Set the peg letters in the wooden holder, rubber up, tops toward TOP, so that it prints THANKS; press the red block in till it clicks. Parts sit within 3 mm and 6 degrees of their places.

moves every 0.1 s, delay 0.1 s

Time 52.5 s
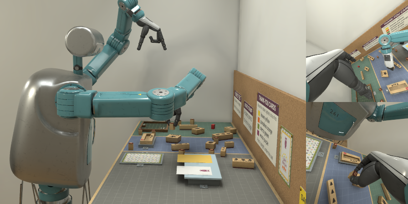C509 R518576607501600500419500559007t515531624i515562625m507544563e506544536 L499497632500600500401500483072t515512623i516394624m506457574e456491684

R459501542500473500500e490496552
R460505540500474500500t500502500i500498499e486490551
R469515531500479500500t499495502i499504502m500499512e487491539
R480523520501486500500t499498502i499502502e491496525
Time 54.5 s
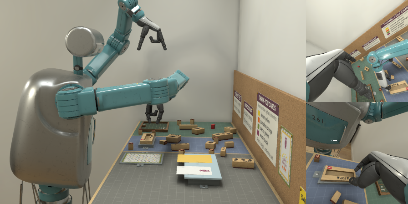C509 R501578625488598484422500562013t515527624i515567625m506544574e503536555 L499497632500600500401500483072t515512623i516394624m506457574e456491684

R518501486492541512500e507501461
R518501485494541514500e504500456
R518501485497541514500e502501453
R517501484499541514500e499502451
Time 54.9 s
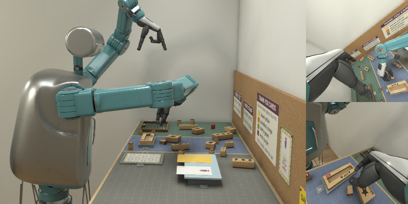C509 R509579619458590491479500598014t515526624i515567625m506544574e506537534 L499497633500600500401500483072t515512623i516394624m506457574e456491684

R517501483501541514500e495501449
R516502483503541514500e491498449
R515506483505539513500e488498452
R511517486505531510500
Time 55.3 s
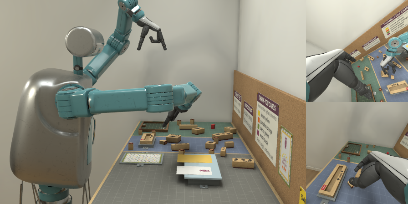C509 R515579613444580524539500592014t515526624i515567625m506544574e502536512 L499497632500600500401500483072t515512623i516394624m506457574e456491684

R507528491504521507500
R504527496502511504500
R502519499501504501500
R501510500
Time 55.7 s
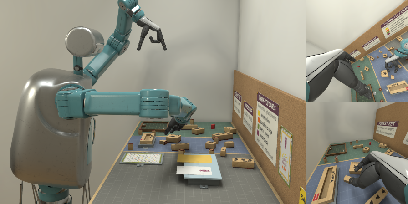C509 R518588610446573542562500579014t515526624i515567625m506544574e501540506 L499497632500600500401500483072t515512623i516394624m506457574e456491684

hold
hold
hold
hold
R497502503
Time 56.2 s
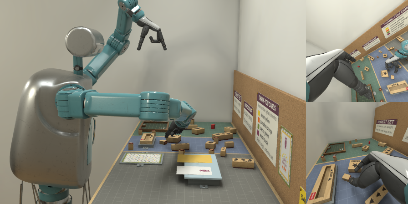C509 R518590610447573543562500578014t515526624i515567625m506544574e501541506 L499497632500600500401500483072t515512623i516394624m506457574e456491684

R493505507
R490508510
R489510511
R491513508
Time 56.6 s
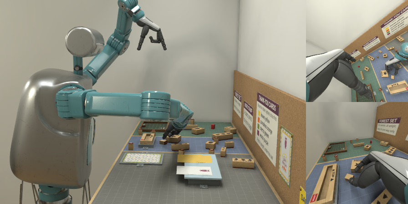C509 R515593614447573543562500578014t515526624i515567625m506544574e502541509 L499497632500600500401500483072t515512623i516394624m506457574e456491684

R496514504t500502500i500497500
R498513502t500504500i500495500
R499511500i500495500e501503503
R500506500t500504500i501494500
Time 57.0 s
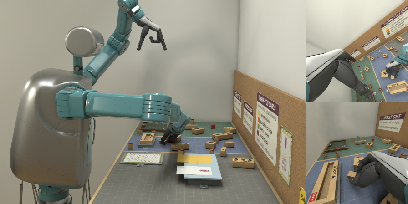C509 R513598615447573543562500578010t515529624i515564626m506544574e502544510 L499497632500600500401500483072t515512623i516394624m506457574e456491684

Rt500504500i500498500
Rt500502500i501496499
Rt500506498i501493497m500500497
Rt500507498i501492497
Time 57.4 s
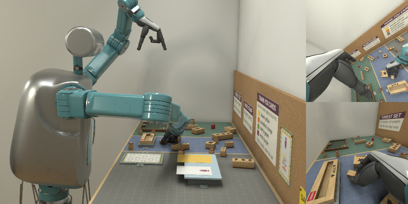C509 R513599615447573543562500578008t516530625i516562626m506544574e502544510 L499497632500600500401500483072t515512623i516394624m506457574e456491684

Rt500509498i501491498m500500497
Ri501492498m500500497
Rm500500497
R500499500m500500497
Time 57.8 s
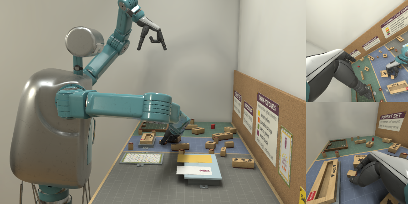C509 R513599615447573543562500578007t515530624i516561626m507544570e502544510 L499497632500600500401500483072t515512623i516394624m506457574e456491684

R500494500500499500500
R501486500t501508498m500500497
R501477500499500499500
R499472500497500497500
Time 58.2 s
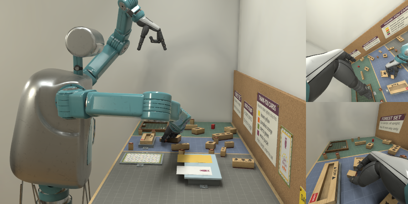C509 R514595615447573542562500579007t515530625i516560625m507544567e502542510 L499497632500600500401500483072t515512623i516394624m506457574e456491684

R498476500493500491500m500500497
R497483500488500484500
R496490500484500480500e487426531
R496494499483500479500m500501498e479424542
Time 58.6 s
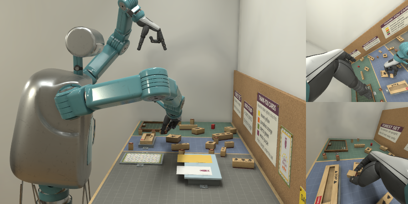C509 R513587615460586532562500579007t515530625i516560625m507544564e501525513 L499497632500600500401500483072t515512623i516394624m506457574e456491684

R497496499483500479500e471430549
R496496498482500479500e470446547
R495497499482500479500e478468535
R496498500483500478500e489487524
